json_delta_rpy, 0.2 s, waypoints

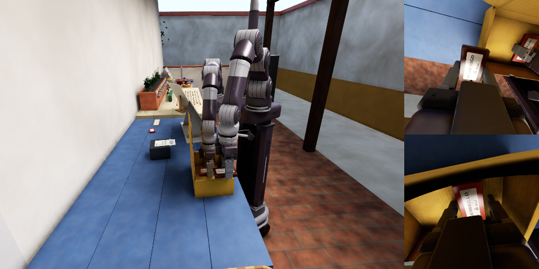R 364 186 797, 1 0 -100, -45 -89 -1, 72. L 415 379 917, -1 -1 -100, -46 -89 1, 53. Base. Camera 851 878 1344, -50 -77 -39, -83 55 -1

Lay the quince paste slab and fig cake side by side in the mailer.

{"right": {"position": {"x": 0.2, "y": 0.9, "z": -0.3}, "rotation": {"roll": 0.1, "pitch": -0.1, "yaw": 0.0}}, "left": {"position": {"x": 0.0, "y": 0.1, "z": 0.3}, "grip": 0.52}, "base": {"forward": 0.0, "left": -0.1, "turn_left": 0.0}}
